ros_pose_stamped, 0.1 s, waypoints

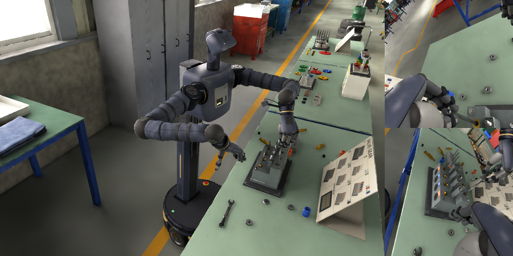R 420 -370 1089, 0 1 -100, 21 98 1, 96, tips 15 -12 123, 21 106 124, 4 106 125, -13 107 122, -28 104 102. L 542 -102 1102, 0 0 -100, -68 73 0, 0, tips 15 -39 124, 24 -54 125, 6 -52 125, -10 -41 63, -21 -39 57. Base. Camera 883 -1178 1823, -54 66 -53, 76 65 3
right_pose: {position: {x: 0.4201, y: -0.3699, z: 1.0892}, orientation: {x: 0.106, y: 0.994, z: 0.003, w: 0.000}}
right_gripper: {position: 0.0960}
right_thumb: {thumb_x: 0.0150, thumb_y: -0.0121, thumb_z: 0.1231}
right_index: {index_x: 0.0211, index_y: 0.1057, index_z: 0.1242}
right_middle: {middle_x: 0.0040, middle_y: 0.1063, middle_z: 0.1253}
right_ring: {ring_x: -0.0125, ring_y: 0.1067, ring_z: 0.1216}
right_little: {little_x: -0.0281, little_y: 0.1044, little_z: 0.1022}
left_pose: {position: {x: 0.5419, y: -0.1024, z: 1.1023}, orientation: {x: -0.366, y: 0.931, z: -0.001, w: 0.001}}
left_gripper: {position: 0.0000}
left_thumb: {thumb_x: 0.0147, thumb_y: -0.0393, thumb_z: 0.1243}
left_index: {index_x: 0.0236, index_y: -0.0545, index_z: 0.1253}
left_middle: {middle_x: 0.0064, middle_y: -0.0520, middle_z: 0.1251}
left_ring: {ring_x: -0.0099, ring_y: -0.0405, ring_z: 0.0633}
left_little: {little_x: -0.0214, little_y: -0.0394, little_z: 0.0570}
base: {forward: 0.0000, left: 0.0000, turn_left: 0.000}

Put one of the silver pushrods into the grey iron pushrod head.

right_pose: {position: {x: 0.4199, y: -0.3694, z: 1.0894}, orientation: {x: 0.106, y: 0.994, z: 0.003, w: 0.001}}
right_thumb: {thumb_x: 0.0149, thumb_y: -0.0120, thumb_z: 0.1231}
left_pose: {position: {x: 0.5427, y: -0.1016, z: 1.0960}, orientation: {x: -0.365, y: 0.931, z: -0.001, w: 0.001}}
left_thumb: {thumb_x: 0.0148, thumb_y: -0.0416, thumb_z: 0.1236}
left_index: {index_x: 0.0230, index_y: -0.0519, index_z: 0.1245}
left_middle: {middle_x: 0.0063, middle_y: -0.0511, middle_z: 0.1247}
left_ring: {ring_x: -0.0100, ring_y: -0.0410, ring_z: 0.0639}
left_little: {little_x: -0.0205, little_y: -0.0393, little_z: 0.0573}
